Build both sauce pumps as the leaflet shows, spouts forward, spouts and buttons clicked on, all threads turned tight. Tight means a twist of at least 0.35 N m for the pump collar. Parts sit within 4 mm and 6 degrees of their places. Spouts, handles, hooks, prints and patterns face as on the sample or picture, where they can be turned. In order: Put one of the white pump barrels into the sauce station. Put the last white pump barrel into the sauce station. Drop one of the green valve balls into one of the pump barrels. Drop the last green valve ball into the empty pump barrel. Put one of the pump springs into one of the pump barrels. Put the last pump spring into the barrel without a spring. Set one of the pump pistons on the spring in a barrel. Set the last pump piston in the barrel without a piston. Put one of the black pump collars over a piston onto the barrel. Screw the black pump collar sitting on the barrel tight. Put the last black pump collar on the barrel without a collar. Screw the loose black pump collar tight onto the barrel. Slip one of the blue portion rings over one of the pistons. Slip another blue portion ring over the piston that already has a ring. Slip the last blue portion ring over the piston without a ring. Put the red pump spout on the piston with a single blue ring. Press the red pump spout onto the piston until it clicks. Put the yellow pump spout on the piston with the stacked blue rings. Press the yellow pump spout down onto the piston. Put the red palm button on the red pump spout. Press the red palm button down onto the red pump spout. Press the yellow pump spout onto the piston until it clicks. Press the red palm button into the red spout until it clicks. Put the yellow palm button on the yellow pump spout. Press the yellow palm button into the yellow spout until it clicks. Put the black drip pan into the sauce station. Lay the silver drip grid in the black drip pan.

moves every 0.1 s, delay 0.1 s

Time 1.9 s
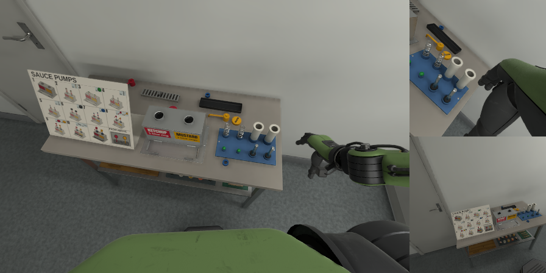C560 R583646315500600500496500600096t515488623i521606624m504606625r487607622e625546259

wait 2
Ri501500500r500489501
Ri502500500m501500500r500458494
Ri502500500m502500500r502437467
Rm502500500r503449447
Rr502478457
Rr501496479
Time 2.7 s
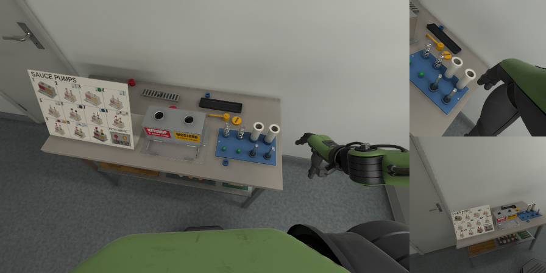C560 R583646315500600500496500600096t515488623i523606624m506606625r490540580e625546259

Rr500499493
Rt500501500i501498501m500499500r500500495
R501500500502501500500t500509501i500488501m500491500
R501499499505502500500t500511501i500486501m500488500
R501500498508504500500t500514501i500488500m500488500
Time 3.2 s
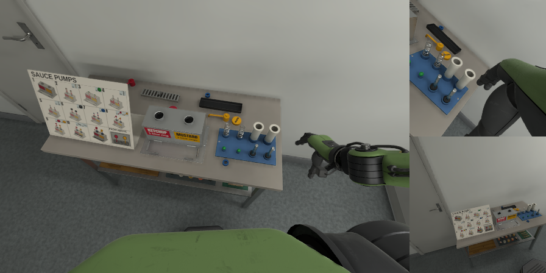C560 R583646315500600502497498600091t515493624i523597626m506601625r490540566e627550253

R501501500511506500500t500512500i500490499m500488500
R499504504512507500500t500512500i500496500m500488500
R495507508511508499500t500506500i500495500m500495500
R490509514510508498500t500505500i500496500m500495500
R485511520507508497500t500505500m500498500
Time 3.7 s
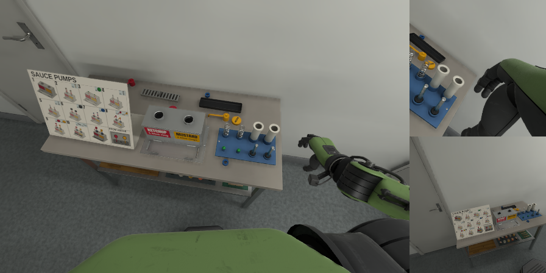C560 R582648318502598519508481598061t515509624i523586625m506585625r490540566e621578229

R481512526504508497500t501515499i500493500m500493499r500501498
R479512533501508499500t500505500i500497500m500497500r500500499
R478512541497507500500t500496500i500501500m501500500r500500501
R478511546494505500500m500502500
R480508548492503501500m500502500r500500501
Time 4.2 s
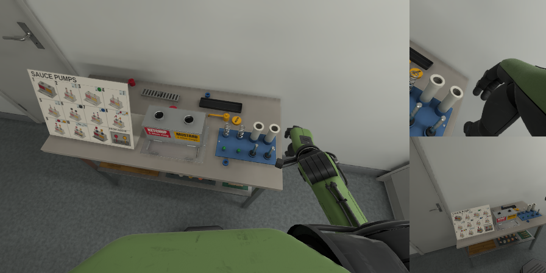C560 R573654333508597523521475595048t515517624i523580625m506580625r490540565e586620228

R481506548492502503500
R482504548492501504500
R482503545492501504500
R483504542492500504500
R486507532494499503500
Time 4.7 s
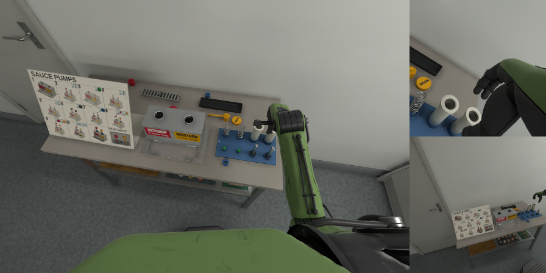C560 R561658360503600506526494596056t515512624i523582625m506582625r490540566e560627265

R491511519496499502500
R496510508
R499505502
hold
R500500500500500500500
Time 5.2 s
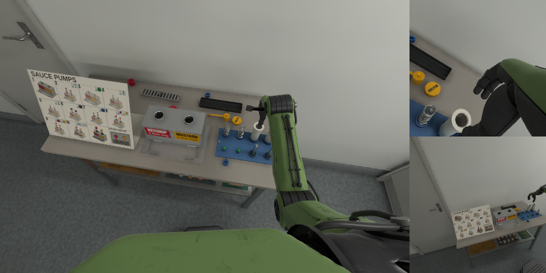C560 R558662368500600500524500597056t515512624i523582625m506582625r490540566e557626272

hold
hold
R502509501
R504519502
R505526503
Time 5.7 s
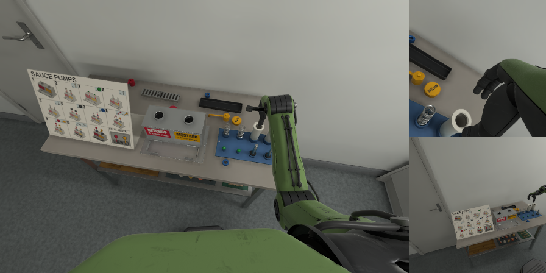C560 R558665368500600500524500597056t515511624i523582625m506582625r490540566e557626272

R505530504
R505531504
R504528503
R502522502500499500500
R501515501
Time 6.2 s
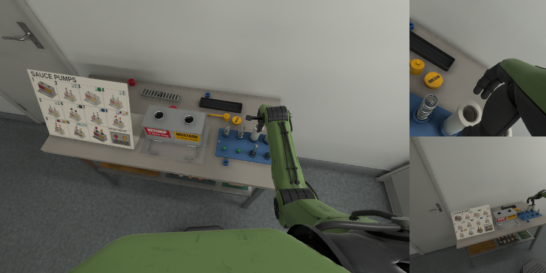C560 R561680370500600500524500597056t515511624i523582625m506582625r490540566e556625273

R500508500
hold
hold
hold
Rt500505500i500496500m500496500
Rt500506500i500495500m500495500
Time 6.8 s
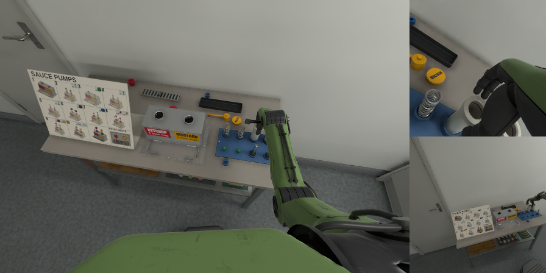C560 R561683370500600500524500597056t515512624i523582625m506582625r490540566e556625273

Ri500495500m500495500
Rt500501500i501500500m500499500
Rt500509499i500496500m500496499r500500499
Rt500502500i500498500m500498500r500500499
Rt500508499i499495499m500495499
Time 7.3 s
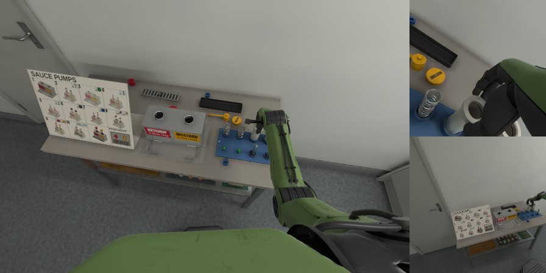C560 R561683370500600500524500597042t515519624i524576625m506577625r490540566e556625273

Rt501513498i499493499m500492499r500500497
Ri500494499m500493498
Rt501512498m500493499r500500497
Rt500508499i500496500m500495499r500500497
Rt500506499i500498500m500496499
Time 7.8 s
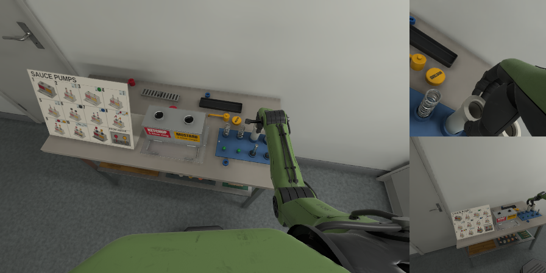C560 R561683370500600500524500597040t515520624i524574625m506575625r490540562e556625273

R500499500t500504499i500499500m500497499r500500497
R500491500t500503500m500498500r500501498
R500482500500501500500t500502500r500501500
R499476501t500502500i499500500
R497472504501500500500t500502500r500500502
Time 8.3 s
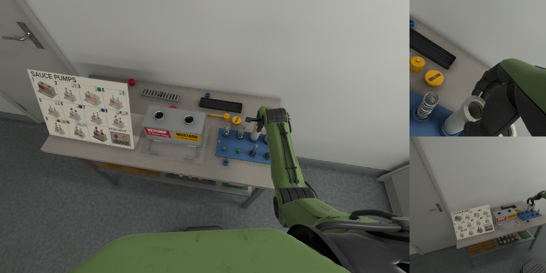C560 R561680370500600500524500597041t515519624i524575625m506576625r490541559e556625273

R490467510502497499500m500499499r500500503
R482464516502494499500t500501500
R475464518502492499500r500500502
R469465516502490499500i501500500m500499500r500499502
R464468510501490500500t500502499
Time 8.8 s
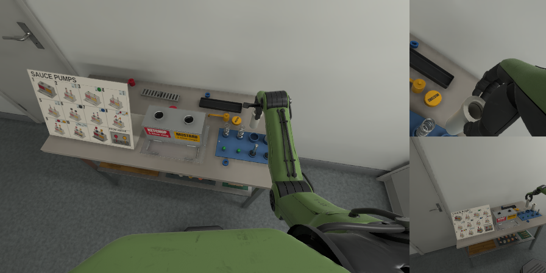C560 R552660377501600504515496599042t515518625i523575625m506576625r490541563e551623279

R461471505500490501500t500503499i500499500m500498500
R463474501499491502500r500500499
R466477499498493502500t500505500i500498500
R474482500499494502500m500497500r500501498
R482488500500496501500r500501498
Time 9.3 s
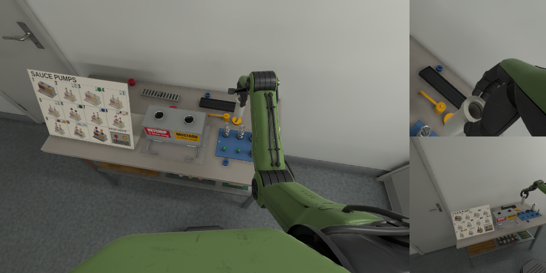C560 R535647379499600503500497600042t515519624i524575625m506576625r490540563e542621284

R491493500500498501500t500503499m500497499
R497498500m500498499
R499500500t500502500i499499500
Rt500502500r500500501
B500500501
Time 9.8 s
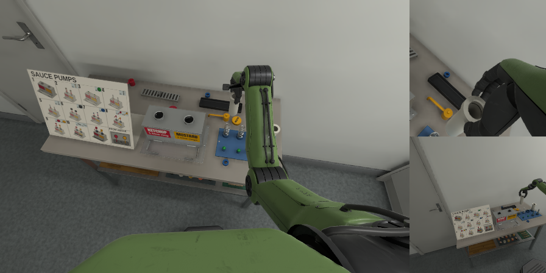C560 R530643379498600503496497600042t515518624i524575625m506575625r490541561e539620285

Rt500502500m500499500r500499502 B500500509
B500500525
R499500500t500501500 B499500543
Ri501500500r500500501 B499500556
R498500500 B499500563
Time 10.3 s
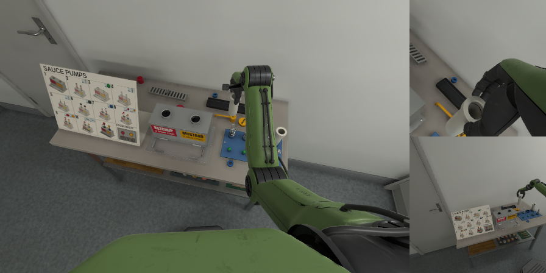C560 R529643379497600503496497600042t515518625i523575626m506576625r490540563e537620286

B499500565
B499500562
Ri499500500 B499500554
B499500540
Rr500500501 B499500524
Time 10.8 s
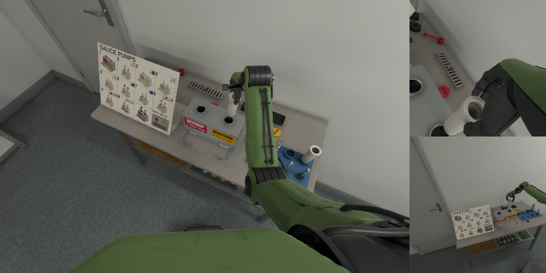C560 R530644379497600502496497600042t515518625i524575626m506576626r490540564e538620285

hold
R502499499
hold
R500500500
hold
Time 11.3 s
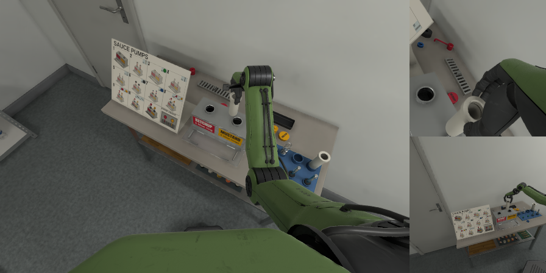C560 R530643379497600503496497600042t515518625i523575626m506576626r490540565e539620285

hold
hold
hold
R491500505500497500500
R481500511499495500500
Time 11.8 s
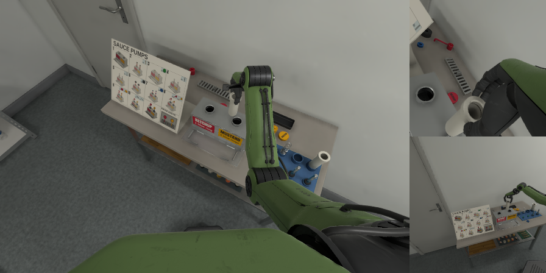C560 R530643379497600503496497600042t515518625i523575626m506576626r490540565e539620285

R469500517499492501500
R461501521499490501500
R458500522499490501500
R461499519500491501500
R474505512500494501500
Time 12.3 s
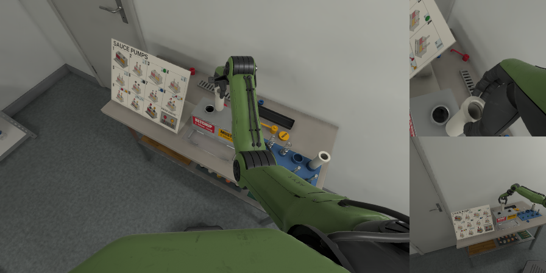C560 R511644389496600500479499598042t515518625i523575626m506576626r490540565e528610296

R487512505
R495509501
hold
R500500499501500500500
hold
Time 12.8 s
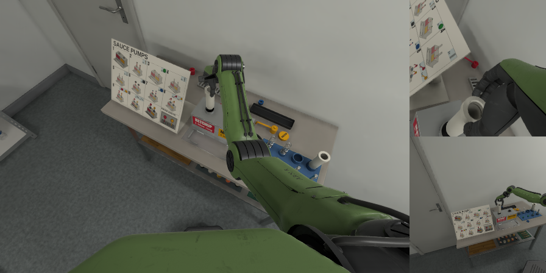C560 R506647392495600500476499597042t515518625i523575626m506576626r490540565e526609297

hold
R499502499499501501500
R500506498499502501500
R500511498
R500515499500501500500
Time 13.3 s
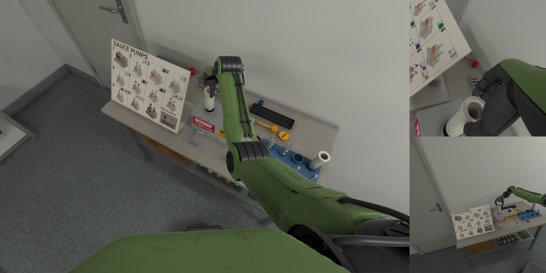C560 R506649391494600499477499597042t515518625i523575626m506576626r490540565e527610296

R500521500
R500528500500501500500
R500531500
R500531500500501500500
R500530500500502500500
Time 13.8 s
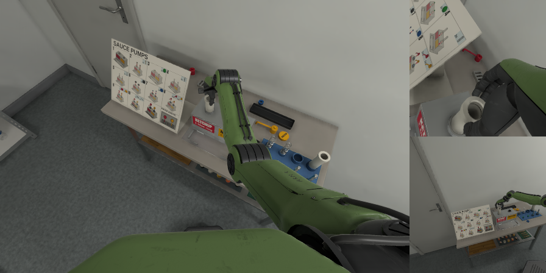C560 R505662391494600499478500598042t515518625i523575626m506576626r490540565e527610296

R501527500
R501521500
R500514500
R500506500
hold
